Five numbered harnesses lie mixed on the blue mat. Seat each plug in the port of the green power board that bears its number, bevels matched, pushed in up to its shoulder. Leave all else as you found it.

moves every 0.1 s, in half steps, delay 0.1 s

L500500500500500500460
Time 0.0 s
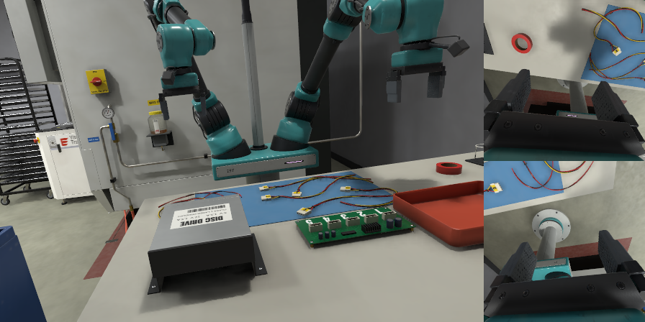C515 R457522453500600499401500488094 L604525431500600499401500488094

L492504498501494503460
L481508494502486508460
L465512489506480513460
L455516486507474516461
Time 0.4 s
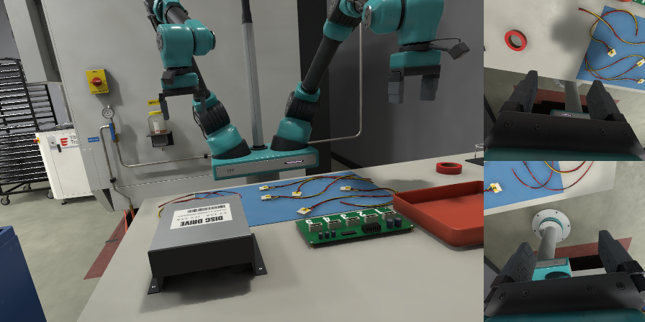C515 R457522453500600499401500488094 L601526430496600501402496481070

L450518483508468518500
L448518482507468520500
L446520481507468520500
L448520482508468518500
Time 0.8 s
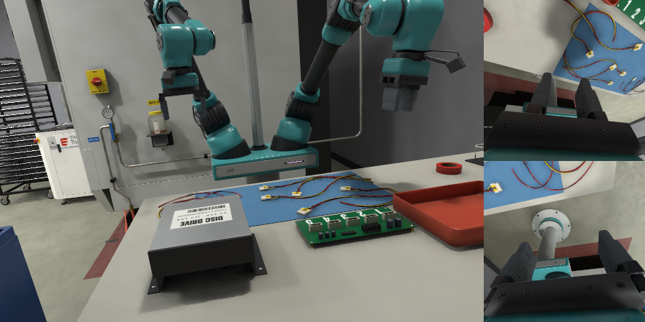C515 R457522453500600499401500488094 L590530426481598504410484459035

L449518480507468520500
L449518480507468520500
L451518481507468520500
L450520483508470518500
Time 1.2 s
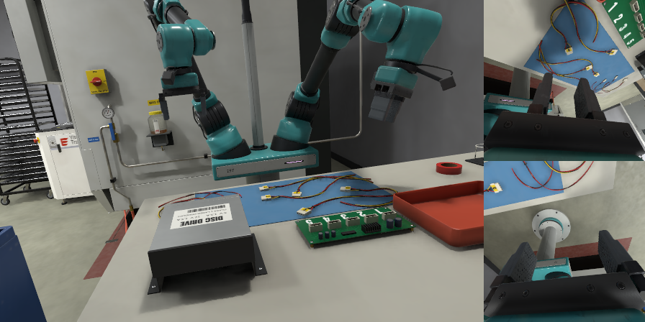C515 R457522453500600499401500488094 L578535421465593502429474435035

L451518481508470518500
L450520478507468520500
L452520479507468520500
L451520481507468520500
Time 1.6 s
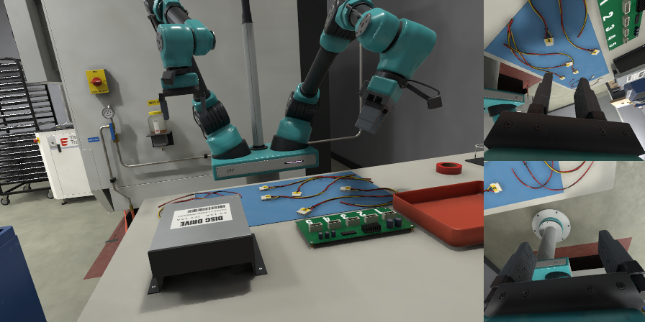C515 R457522453500600499401500488094 L568539417453588498448470420035

L454520480508468518500
L454518480508468518500
L454518480505468519500
L454520480505468519500
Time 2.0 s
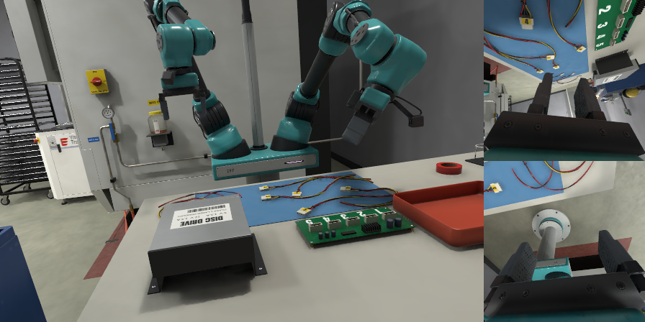C515 R457522453500600499401500488094 L557543412442581490474469409035

L455522479507470520500
L456520480508470518500
L455520479508468518500
L454520480507468520500
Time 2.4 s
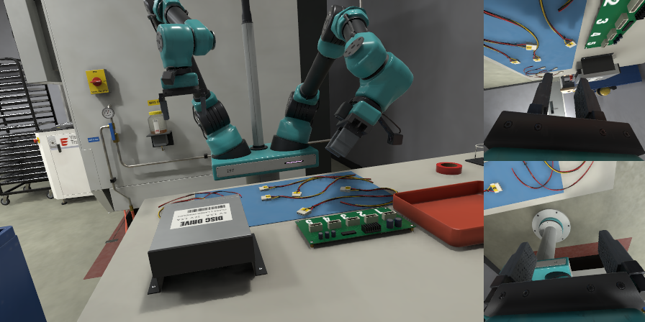C515 R457522453500600499401500488094 L546548407434572478504473404035

L456522480507468520500
L458522481506468517500
L458524481506468517500
L460524482507468520500
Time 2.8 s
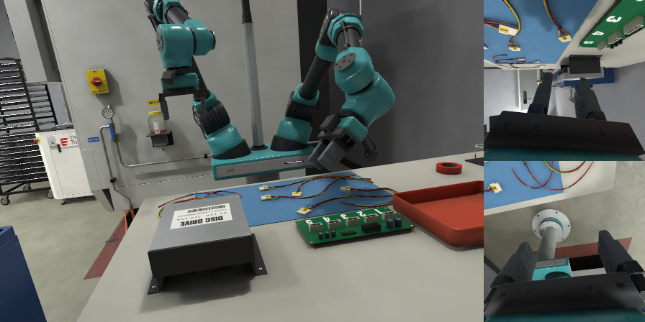C515 R457522453500600499401500488094 L537553403432565466528480406035

L460526482507468520500
L462528483508470518500
L468532484507468520500
L476532486505468519500
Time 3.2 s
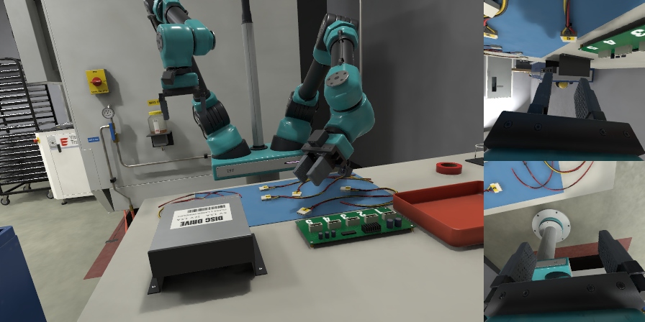C515 R457522453500600499401500488094 L529559399432557453552491415035

L486528492505474515500
L495522497504484509500
L501514498501492505500
hold
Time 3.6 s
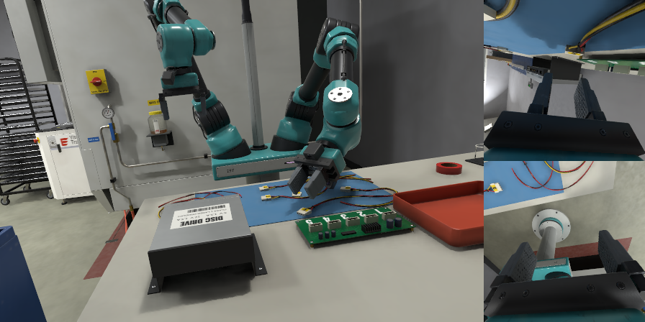C515 R457522453500600499401500488094 L526564397436552443566500425035

L500502500
hold
hold
L500500500500500500493
L503504499
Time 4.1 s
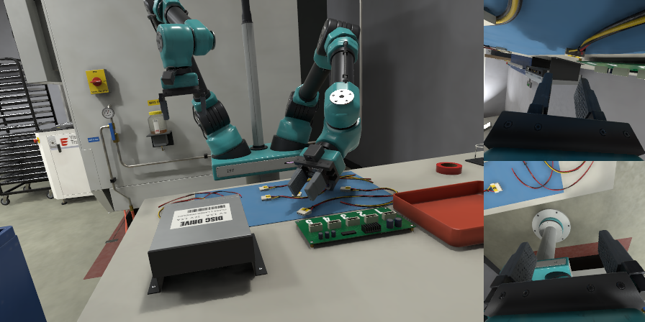C515 R457522453500600499401500488094 L526565397436552443566500425035

L505510499
L505516499
L505520499
L504522500
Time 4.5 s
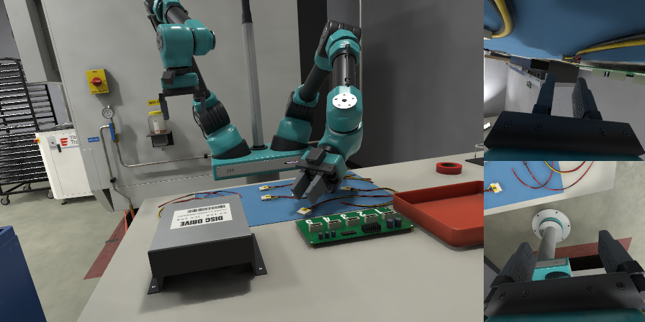C515 R457522453500600499401500488094 L527568397436552443567500425028

L503524499
L500520500
L500516500
L500510500
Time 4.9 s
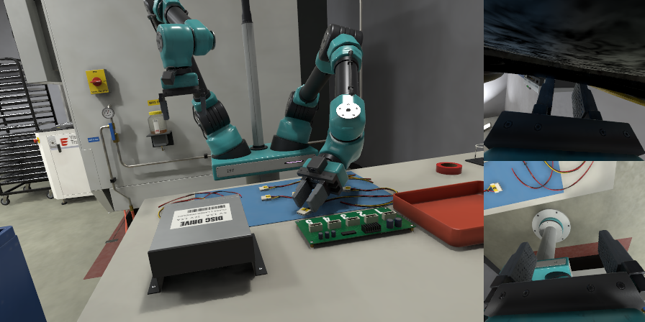C515 R457522453500600499401500488094 L528572397436552443566500425028

hold
hold
L500502500500502500471
hold
hold
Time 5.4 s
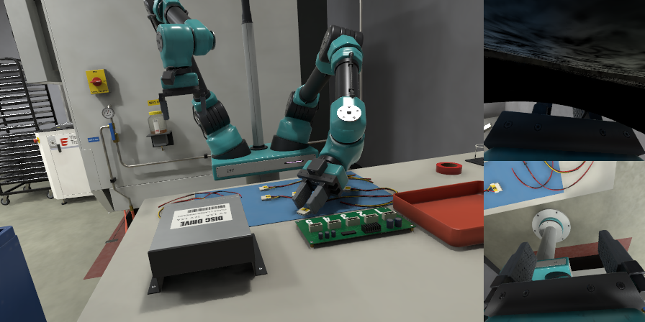C515 R457522453500600499401500488094 L528573397436552443566500425026

hold
L500502500
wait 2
L500496500
L500492500
L499484502497506494500
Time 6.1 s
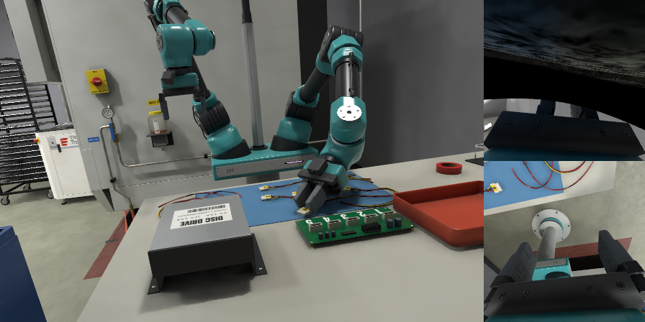C515 R457522453500600499401500488094 L528573397435552444566500425022

L497482501495512485500
L496480502491518479500
L494484503491524476500
L496484502490524473500
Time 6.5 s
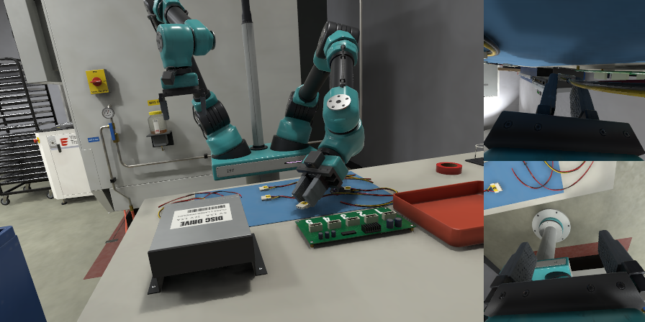C515 R457522453500600499401500488094 L527569397436557448556489418022

L496484502490524473500
L495482501490526473500
L496484500490524473500
L496484500490524473500
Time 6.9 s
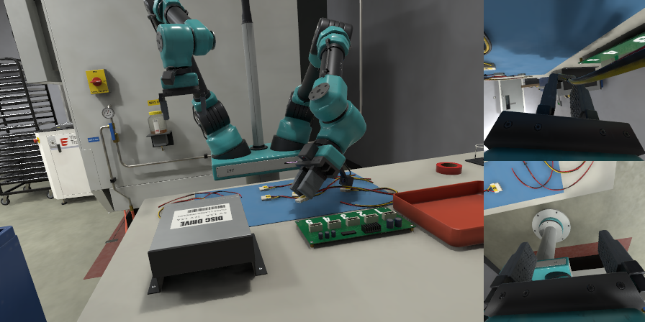C515 R457522453500600499401500488094 L526565398439566456535473411022

L498486499490524473500
L498486496490524473500
L496486495488524472500
L497490494490524473500
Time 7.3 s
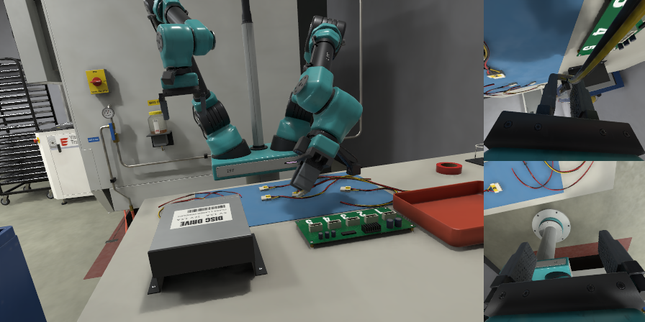C515 R457522453500600499401500488094 L526562397445574461512461409022

L496492491490526473500
L498494487491526472500
L499494486490524473500
L498496487490524473500
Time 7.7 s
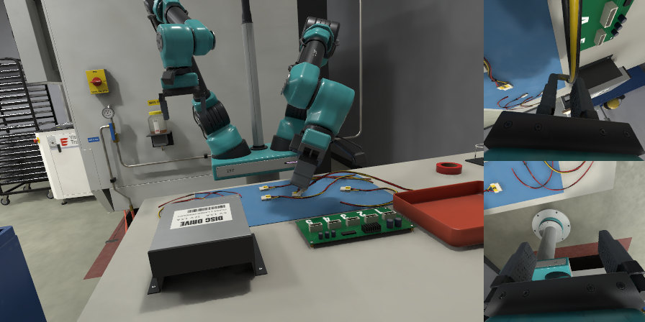C515 R457522453500600499401500488094 L525560395455582466485455412022

L497498485488524472500
L499502486488524472500
L500504484489524475500
L500502484489524475500
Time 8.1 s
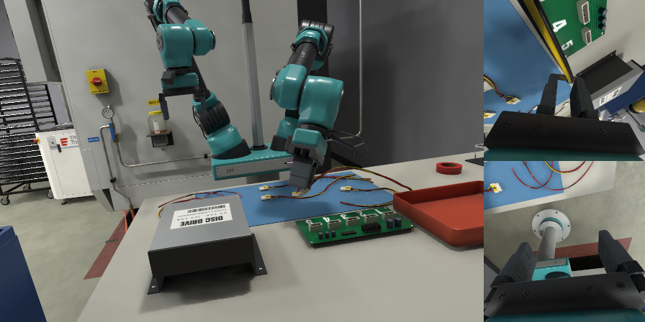C515 R457522453500600499401500488094 L525560392466588466459454421022

L500504484490524473500
L500506484490526473500
L503508483490526473500
L503508483490524473500
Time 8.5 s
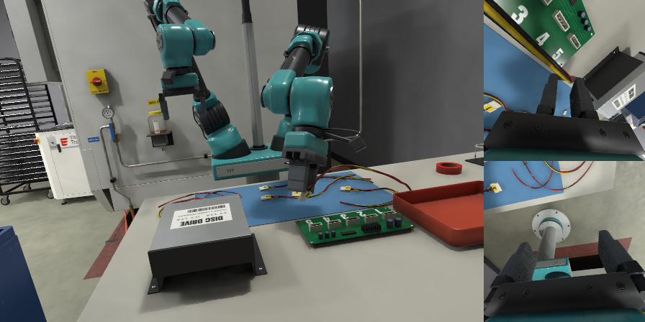C515 R457522453500600499401500488094 L525561388476591465436458435022

L503510483488524472500
L504508481488524472500
L505508482490526473500
L504512484490526473500
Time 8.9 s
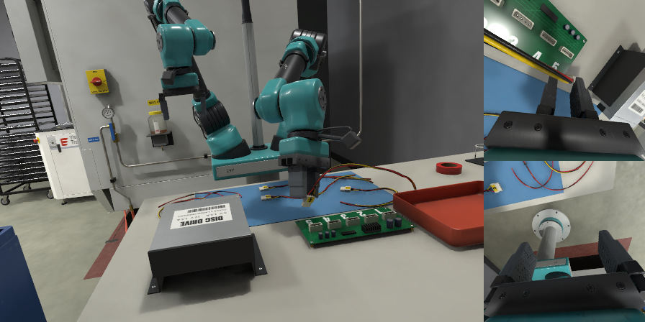C515 R457522453500600499401500488094 L526562384489591461418469452022

L505512482490524473500
L505510482488524472500
L505510482487524474500
L506512485489524475500
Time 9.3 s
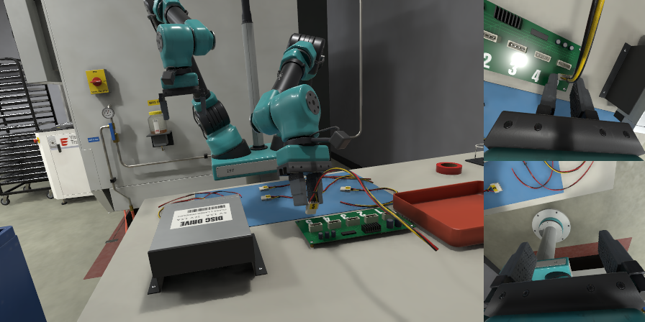C515 R457522453500600499401500488094 L527565380499589455406485471022

L508512486491524476500
L506508490492518482500
L504506493495510488500
hold
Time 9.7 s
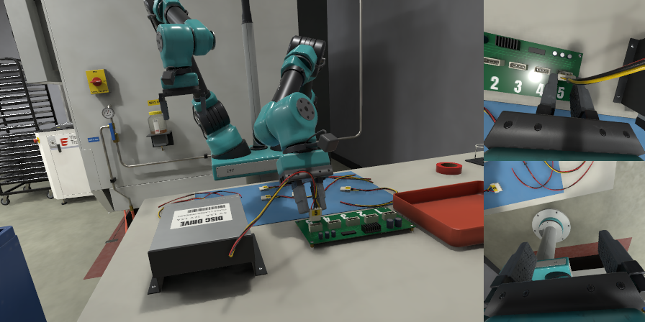C515 R457522453500600499401500488094 L528567378506586449401500487022

hold
hold
L500504500500502500500
L497508501
L499508502
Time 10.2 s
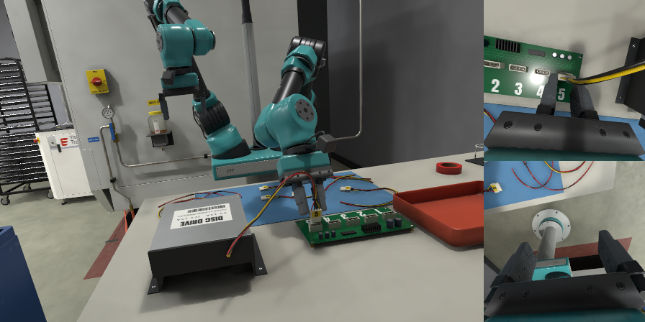C515 R457522453500600499401500488094 L528568378506586449401500488022

L499504502
L500504500
hold
L501504498
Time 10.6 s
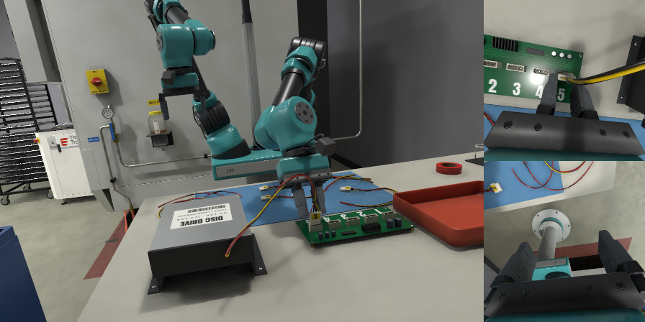C515 R457522453500600499401500488094 L528569378506586449401500488022

L500506496
L501506498
L500506500
hold
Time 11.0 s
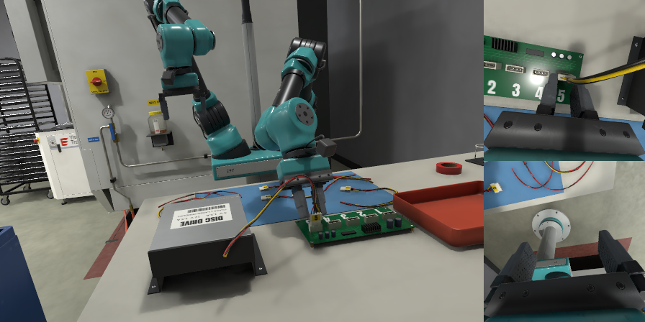C515 R457522453500600499401500488094 L528569377506586449401500488022

hold
hold
L500514500
L502522501
L502528501
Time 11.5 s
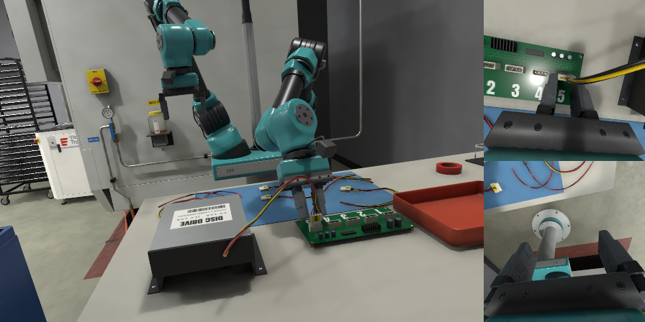C515 R457522453500600499401500488094 L528570377506585448401500488022

L501532503
L501534503
L501536503
L501532503
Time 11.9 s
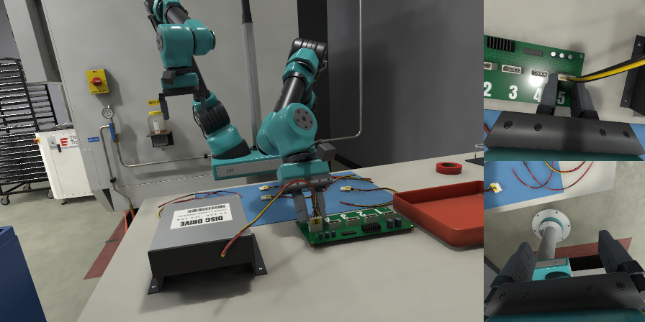C515 R457522453500600499401500488094 L528572377506585447401499488022

hold
L501524503
L502516501
L502506501
L500496500
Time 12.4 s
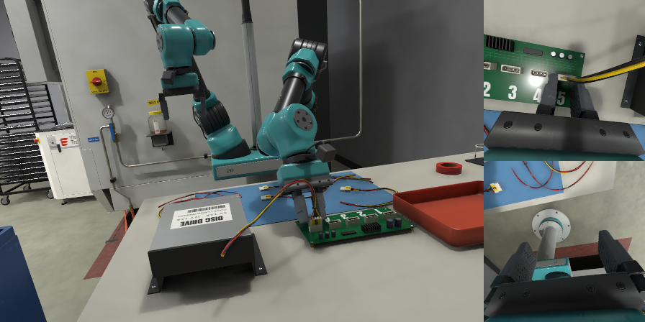C515 R457522453500600499401500488094 L528572377506585447401499488022

L500494500
L500494500500500500510
L500496500498500499505
L502500501
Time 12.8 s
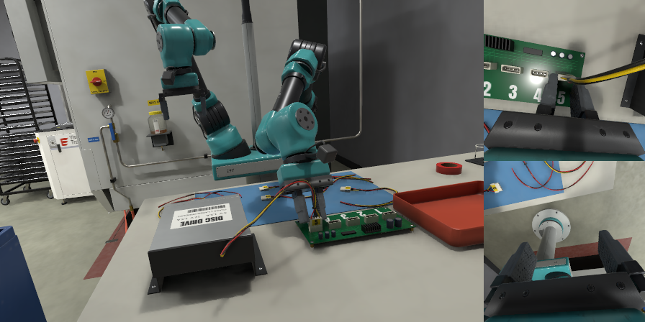C515 R457522453500600499401500488094 L528572377506586449401499488024

hold
hold
hold
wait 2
L500494504
